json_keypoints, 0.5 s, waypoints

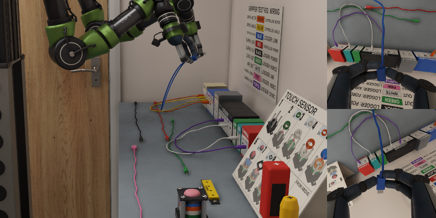R 540 -112 312, 55 20 -81, 15 93 34, 9, tips 0 -16 128, 12 10 130, -12 12 131. L 589 129 292, 30 -9 -95, 1 100 -9, 9, tips 0 15 128, 12 -11 130, -12 -13 131. Base. Camera 362 -1671 527, 5 97 -23, 100 -5 1
{"right": {"points": [474.0, -136.6, 409.5, 537.8, -125.8, 307.4, 542.3, -98.5, 317.4], "thumb": [0.0, -15.7, 128.0], "index": [11.5, 10.2, 130.3], "middle": [-11.5, 11.6, 131.2]}, "left": {"points": [552.7, 139.6, 406.5, 588.7, 143.5, 291.1, 588.5, 114.2, 293.8], "thumb": [0.0, 14.6, 127.6], "index": [11.5, -11.0, 130.3], "middle": [-11.5, -12.8, 130.7]}, "base": [0.0, 0.0, 0.000]}

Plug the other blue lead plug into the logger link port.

{"right": {"points": [473.4, -135.8, 409.8, 537.9, -120.7, 309.3, 541.0, -102.1, 316.1], "thumb": [0.0, -8.3, 124.6], "index": [11.5, 4.1, 127.1], "middle": [-11.5, 3.6, 127.6]}, "left": {"points": [552.1, 140.3, 406.6, 588.1, 139.3, 291.7, 588.0, 119.4, 293.6], "thumb": [0.0, 8.2, 124.4], "index": [11.5, -5.0, 127.2], "middle": [-11.5, -5.7, 126.7]}, "base": [-3.7, 134.0, 0.020]}
